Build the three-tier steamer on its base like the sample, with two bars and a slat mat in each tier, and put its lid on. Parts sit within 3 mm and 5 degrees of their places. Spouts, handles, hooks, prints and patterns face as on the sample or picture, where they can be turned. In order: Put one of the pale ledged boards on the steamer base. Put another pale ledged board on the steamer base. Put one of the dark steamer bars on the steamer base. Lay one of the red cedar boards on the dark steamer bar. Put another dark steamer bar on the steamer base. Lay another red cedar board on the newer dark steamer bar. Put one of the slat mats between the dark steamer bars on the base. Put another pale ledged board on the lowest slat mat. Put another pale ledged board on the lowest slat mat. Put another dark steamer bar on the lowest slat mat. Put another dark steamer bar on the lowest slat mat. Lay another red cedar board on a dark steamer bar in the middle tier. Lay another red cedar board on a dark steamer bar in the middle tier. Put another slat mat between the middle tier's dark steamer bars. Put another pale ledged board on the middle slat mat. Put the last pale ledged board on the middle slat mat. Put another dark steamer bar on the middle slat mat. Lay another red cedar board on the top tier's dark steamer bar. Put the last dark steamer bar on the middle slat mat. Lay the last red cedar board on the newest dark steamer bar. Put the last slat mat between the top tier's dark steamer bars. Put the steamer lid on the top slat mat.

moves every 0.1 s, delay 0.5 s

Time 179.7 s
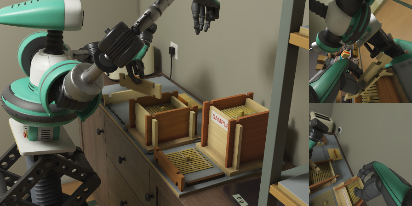C524 R536590594500600501549500587031t515524624i524570625m506569625r490540566l479539559e476582518 L483655640526594477574496568008t515465624i522442626m505443626r490460566l478461560e431648707

L501506496
L500502499
hold
hold
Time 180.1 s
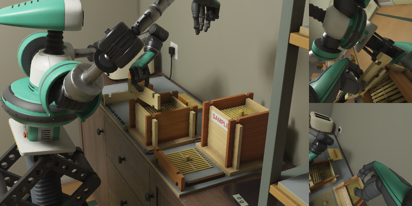C524 R536590594500600501549499587031t515524624i524570625m506569625r490540566l479539559e476582518 L487657624518594471589497546008t515465624i522442626m505443626r490460566l478461560e443642697

L499501500500502500500
L499502500501504500500e501494500
L499503499501505500500e502491499
L500504499501504499500
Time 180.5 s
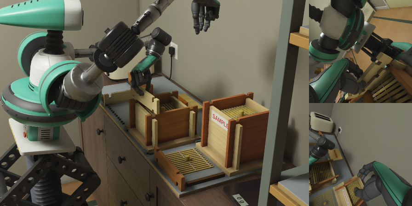C524 R536590594500600501549499587031t515524624i524570625m506569625r490540566l479539559e476582518 L488659622517594470591497542008t515465624i522442626m505443626r490460566l478461560e445641694

L500508499
L499511500e499502502
L499511500
L500509501
L500505500
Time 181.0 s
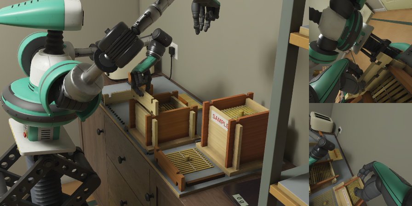C524 R536590594500600501549499587031t515524624i524570625m506569625r490540566l479539559e476582518 L487660622515594470593497537008t515465624i522442626m505443626r490460566l478461560e446639693

hold
hold
L500500500
Lt501491497i499505498m500505498
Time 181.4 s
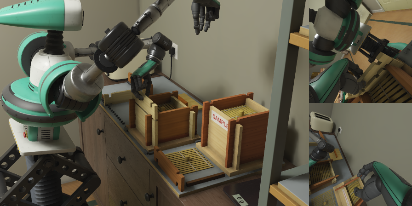C524 R536590594500600501549499587031t515524624i524570625m506569625r490540566l479539559e476582518 L487664622515594470593496536008t515465624i522442626m505443626r490460566l478461560e446640694

Lt500497499i500502499m500502499
L500499500t500501500i500499500m500499500
Lt500501500i500499500m500498500
Lt500502500i500498500m500498500
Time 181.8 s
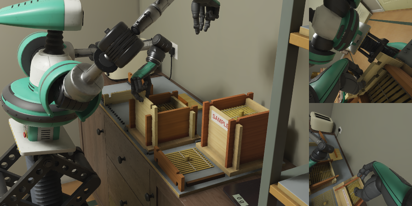C524 R536590594500600501549499587031t515524624i524570625m506569625r490540566l479539559e476582518 L487666622515594470593496536007t515465624i522442626m505443626r490460566l478461560e445641694

Lt500502500i500497500m500498500
Lt500505500i500493500m500494500
Lt500503500i500495500m500495500
L500494500t500504500i501496500m501494500
L500484500t500506500i501494499m501492500
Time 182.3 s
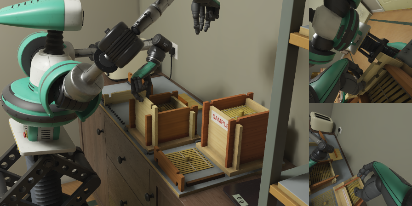C524 R536590594500600501549499587031t515524624i524570625m506569625r490540566l479539559e476582518 L487665622515594470593496536011t515467624i522441626m505442626r490460566l478461560e445641694

L498473504501497501500
L496467512502492501500
L493471523502487501500e487485519
L490483533503483502500e477491528
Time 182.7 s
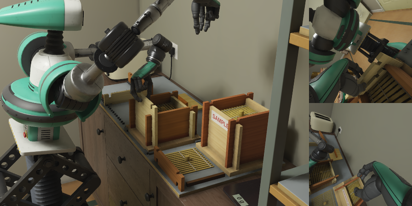C524 R536590594500600501549499587031t515524624i524570625m506569625r490540566l479539559e476582518 L487665622515594470593496536020t515471624i522435626m505437626r490460566l478461560e445641694

L488495539503481503500e471499531
L488504541503481503500e468504531
L489510540503481503500e466505529
L490512540503481503500e465505526
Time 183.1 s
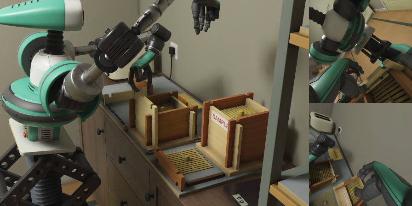C524 R536590594500600501549499587031t515524624i524570625m506569625r490540566l479539559e476582518 L487654625517595473590496543032t515476624i523430625m506429626r490460566l478461560e445636695

L490512539502481503500e464505523
L489515539502481504500e464506520
L490515539502481504500e464504517
L490515539502481504500e463503515
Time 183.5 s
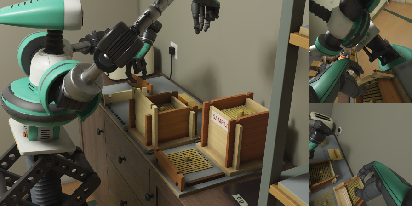C524 R536590594500600501549499587031t515524624i524570625m506569625r490540566l479539559e476582518 L482653642520596482576497565032t515477624i523429625m506429626r490460566l478461560e434635707

L490515538502481504500e465502512
L490516538501481504500e465502510
L491515539501481504500e465500508
L490515539501481504500
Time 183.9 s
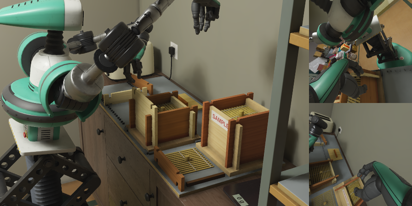C524 R536590594500600501549499587031t515524624i524570625m506569625r490540566l479539559e476582518 L478658657519598489558498582032t515477624i523429625m506429626r490460566l478461560e419637717

L490515538501481504500
L490516538500481504500
L491516539500481504500
L491517539500481504500
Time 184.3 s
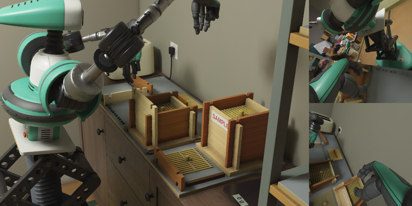C524 R536590594500600501549499587031t515524624i524570625m506569625r490540566l479539559e476582518 L473666675515599497530499595032t515477624i523429625m506429626r490460566l478461560e403638723

L491519538500481504500
L491520537499481503500
L492523533499482503500
L493526529499482503500
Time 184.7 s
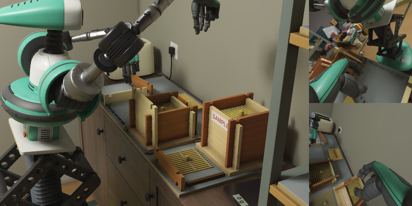C524 R536590594500600501549499587031t515524624i524570625m506569625r490540566l479539559e476582518 L469672692509600501502499600032t515477624i523429625m506429626r490460566l478461560e390638724

L495525520499486503500
L498521510499491502500
L500513502500496501500
L500506500
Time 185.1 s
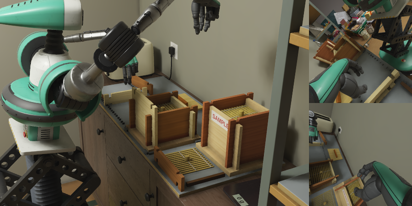C524 R536590594500600501549499587031t515524624i524570625m506569625r490540566l479539559e476582518 L465681708503600501475500597032t515477624i523429625m506429626r490460566l478461560e380638724

hold
hold
L500500499t500498500m500502499
L500507499500499499500t500494500i500504500m500506499
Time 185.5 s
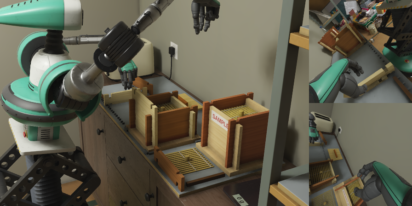C524 R536590594500600501549499587031t515524624i524570625m506569625r490540566l479539559e476582518 L463690715499600500458500591032t515477624i523429625m506429626r490460566l478461560e375639724

L501514499m500506500
L500517500t500495500i500504500
L500515500t500496500i500504500m500505500
L500509500t500496500i500504500m500505500
Lt500496500i500504500m500505500
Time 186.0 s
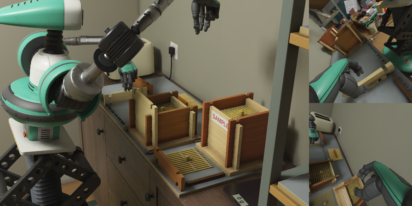C524 R536590594500600501549499587031t515524624i524570625m506569625r490540566l479539559e476582518 L463691715499600500458500591032t515476624i523429625m506429626r490460566l478461560e375639724

Lt500496500i500505500m500505500
Lt500496500i500504500m500505500
Lt500496500i500505500m500505500
L500500500t500501500i500505500m500500499
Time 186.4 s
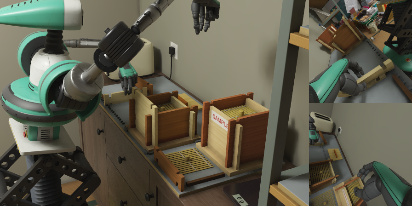C524 R536590594500600501549499587031t515524624i524570625m506569625r490540566l479539559e476582518 L463697715500600500457500590020t515470624i523434625m506436625r490460566l478461560e375640724

Li500505500m500500499
Lt500495499i500501500m500503499
Lt501488497i499502499m500506499r500499499l501500499
L499501501t501483495i499504498m499508497r500500497l501500497
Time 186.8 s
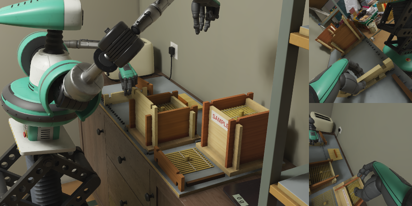C524 R536590594500600501549499587031t515524624i524570625m506569625r490540566l479539559e476582518 L463698715500600500457500590011t515466625i523440625m506441626r490460566l478461560e375640724

Lt501483494i499506497m499509496
L500501500r500500497
Li499507498r500500497l501500497
hold
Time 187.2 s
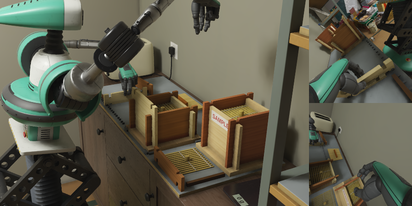C524 R536590594500600501549499587031t515524624i524570625m506569625r490540566l479539559e476582518 L463698715500600500457500590010t515467625i524443626m506442625r490460566l478461560e375640724

Lt499499500i498506498m499500500r500500498
hold
Lt499498500
Lt500496499i499504498
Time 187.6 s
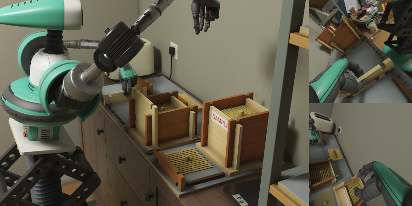C524 R536590594500600501549499587031t515524624i524570625m506569625r490540566l479539559e476582518 L463699715500600500457500590007t515465624i524442625m506443626r490460563l479461557e375640724

hold
Lt500496499
hold
hold
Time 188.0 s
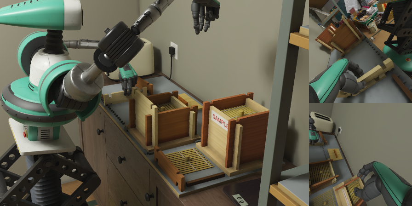C524 R536590594500600501549499587031t515524624i524570625m506569625r490540566l479539559e476582518 L463699715500600500457500590009t514467625i523444625m505442626r490460560l480461554e375640724

hold
hold
Lt502485495i499506498m499506497
hold
hold
Li499507497
Lt502487496
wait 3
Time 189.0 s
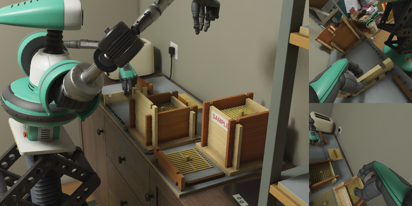C524 R536590594500600501549499587031t515524624i524570625m506569625r490540566l479539559e476582518 L463699715500600500457500590008t514465624i522443625m504443626r490460560l480461554e375640724

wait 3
L500499500
hold
hold
L499489500
L499477499
L499462499
L500451499
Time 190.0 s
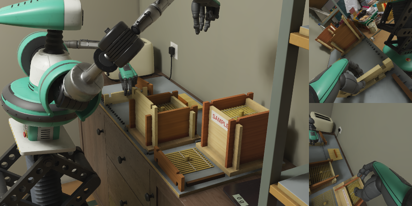C524 R536590594500600501549499587031t515524624i524570625m506569625r490540566l479539559e476582518 L463699715500600500457500590008t514465624i522443624m504443626r490460560l480461554e375640724

L500444500e503487502
L500443499500499501500
L502445497500495501500
L506450492500490500500
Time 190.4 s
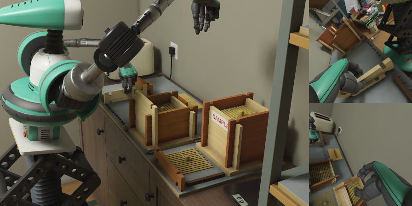C524 R536590594500600501549499587031t515524624i524570625m506569625r490540566l479539559e476582518 L463694715500600500457500590008t514465624i522443624m504443625r490460560l480461554e375639724

L514460483500485500500
L521471473500482500500
L526484467500480500500
L529493464500480500500
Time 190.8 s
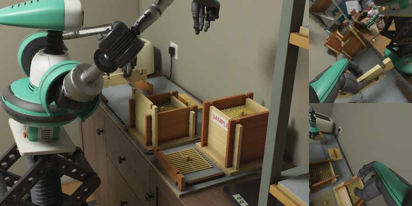C524 R536590594500600501549500587031t515524624i524570625m506569625r490540566l479539559e476582518 L463673715500600500456500590008t514465624i522443624m504443625r490460560l480461554e375635724

L530497463500480500500
L530497462499480500500
L530497462499479500500e527495499
L530497462500480499500
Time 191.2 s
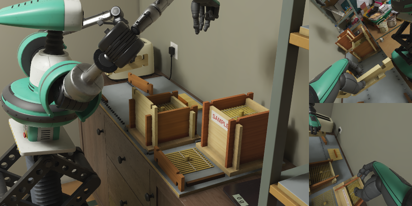C524 R536589594500600501549499587031t515524624i524570625m506569625r490540566l479539559e476582518 L469655708500600501440499580008t514465624i522443624m504443625r490460560l480461554e378633725

L530497462501480499500
L529499462500480500500
L530498462500480500500
L530498463500480500500
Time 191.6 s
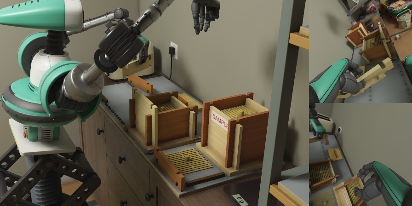C524 R536590594500600501549499587031t515524624i524570625m506569625r490540566l479539559e476582518 L481653693499600500419499559008t514465624i522443624m504443625r490460560l480461554e387633725

L530496463500479499500
L530497462500479499500e545487479
L530497462500480499500
L530497462500480500500
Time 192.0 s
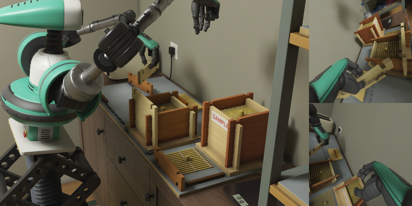C524 R536590594500600501549499587031t515524624i524570625m506569625r490540566l479539559e476582518 L494652677499600500406499534008t514465624i522443624m504443625r490460560l480461554e401631723

L529497462500480500500
L529499463500480499500
L525508469501481499500
L519517476501483500500e525497469
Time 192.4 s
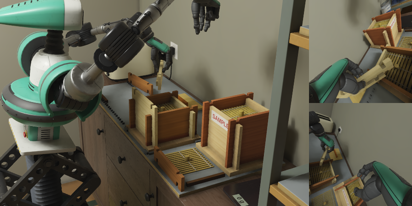C524 R536590594500600501549499587031t515524624i524570625m506569625r490540566l479539559e476582518 L506651661499600500400499505008t514465624i522443624m504443625r490460560l480461554e420627716

L510522487500489500500
L504520496
L500512500
L499504500
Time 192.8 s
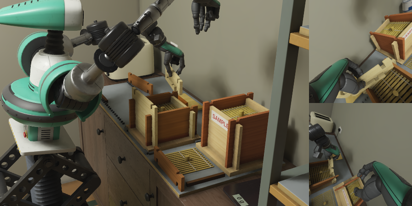C524 R536590594500600501549499587031t515524624i524570625m506569625r490540566l479539559e476582518 L519650646500600500403499476008t514465624i522443624m504443625r490460560l480461554e439622702

L499500500
hold
hold
L500504500499500500500
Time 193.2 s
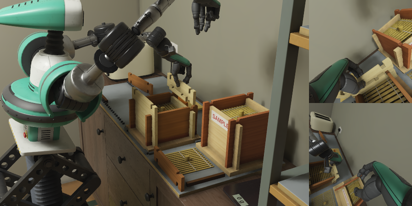C524 R536590594500600501549499587031t515524624i524570625m506569625r490540566l479539559e476582518 L525658639499600500408499460008t514465624i522443624m504443625r490460560l480461554e446623693

L500508500499499500500
L500511500499499500500
L500511500
L500511500
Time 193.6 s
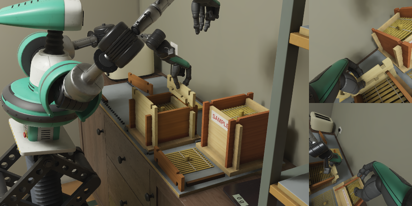C524 R536590594500600501549499587031t515524624i524570625m506569625r490540566l479539559e476582518 L524659639500600500408500461008t514465624i522443624m504443625r490460560l480461554e446624694

L500510500
hold
hold
hold
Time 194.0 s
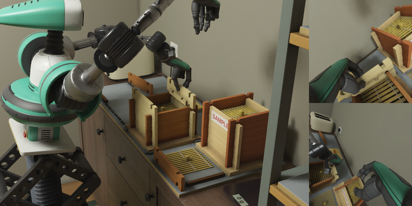C524 R536590594500600501549499587031t515524624i524570625m506569625r490540566l479539559e476582518 L525662639500600499408499460008t514465624i522443624m504443625r490460560l480461554e446625694

Lt501490497i499505498m500504498
Lt500497499i500502499m500501499
Lt500501500i500499500m500499500
Lt500501500i500499500m500499500
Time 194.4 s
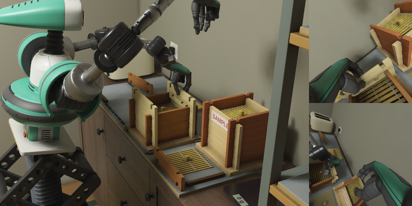C524 R536590594500600501549499587031t515524624i524570625m506569625r490540566l479539559e476582518 L525666639500600499408499460007t514465624i522443624m504443625r490460560l480461554e446627694

Lt500502500i500498500m500498500
Lt500502500i500498500m500497500
Lt500506500i500494500m500494500r500500501l500500501
Lt501505500i501493501m501494500r500500502l500500503
L499499500i501495501m502495500
L499492500r500500502l500500503
L499483501r500500502
L491477509i501500500l500500502e493486507
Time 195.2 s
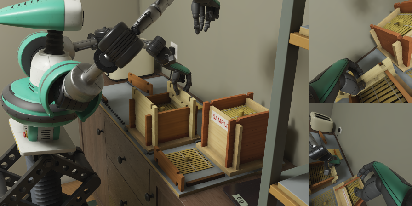C524 R536590594500600501549499587031t515524624i524570625m506569625r490540566l479539559e476582518 L525666639500600498408499460013t514468625i522440624m504440625r490460560l480461554e446627694

L479476521r500500502e483488520
L469483531e473496531
L463495537500500500500r499500502e466502535
L461504540501499500500
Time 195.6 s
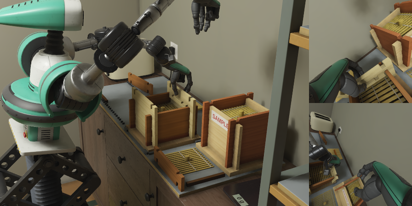C524 R536590594500600501549499587031t515524624i524570625m506569625r490540566l479539559e476582518 L524665639500600498408499460024t515473625i523434625m505434625r491460562l479461557e446627694

L460509540
L460512539
L461513539
L461514539500500500500
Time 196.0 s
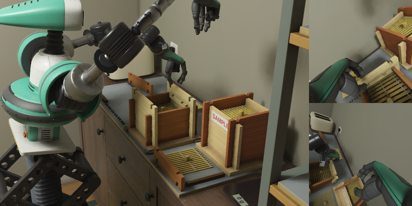C524 R536590594500600501549499587031t515524624i524570625m506569625r490540566l479539559e476582518 L517657646500600499408500460024t515473625i524434625m506434625r491460565l479461559e439623702

L461514538e442506519
L461514538e440504513
L461513538501500501500e438505508
L462512538501499500500e434503503
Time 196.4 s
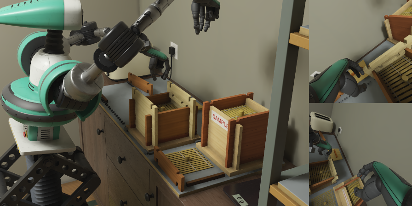C524 R536590594500600501549499587031t515524624i524570625m506569625r490540566l479539559e476582518 L501659663501600499409501459024t515473625i524434625m506434625r490460566l479461559e421626716

L461514538
L461514539
L462513539
L462513539
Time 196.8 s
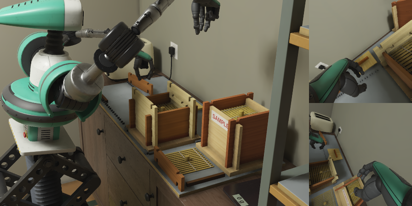C524 R536590594500600501549499587031t515524624i524570625m506569625r490540566l479539559e476582518 L485665679501600499409501459024t515473625i524434625m506434625r490460566l479461559e397630724

L462514538501500499500
L462515538
L462517538e457496469
L464521537500499500500e465498471
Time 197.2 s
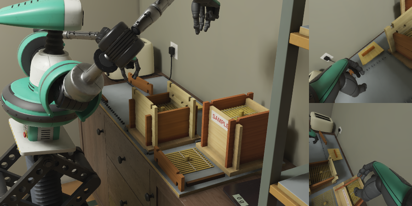C524 R536590594500600501549499587031t515524624i524570625m506569625r490540566l479539559e476582518 L468671695502600500409502458024t515473625i524434625m506434625r490460566l479461559e368631723

L466526535
L471534529
L479538521501499500500
L488536512
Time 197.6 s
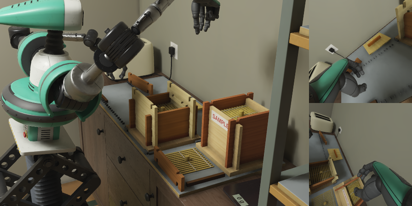C524 R536590594500600501549499587031t515524624i524570625m506569625r490540566l479539559e476582518 L452677711502600501409503459024t515473625i524434625m506434625r490460566l479461559e344628712

L495527505
L499515500
hold
hold
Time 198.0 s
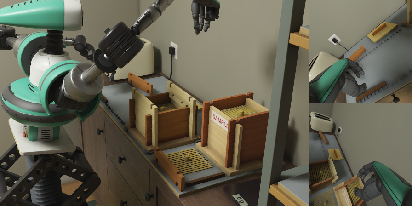C524 R536590594500600501549499587031t515524624i524570625m506569625r490540566l479539559e476582518 L438688725503600501409503458024t515473625i524434625m506434625r490460566l479461559e332627701

L500499500
L500500500e498504499
L500503500
L500508500
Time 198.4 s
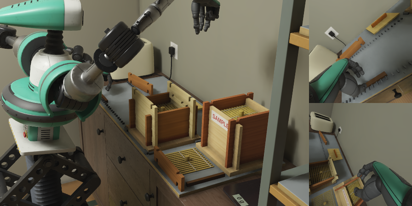C524 R536590594500600501549499587031t515524624i524570625m506569625r490540566l479539559e476582518 L435700728502600502410503457024t515473625i524434625m506434625r490460566l479461559e332626701

L500510500500500499500
L500510500
L500507500
hold
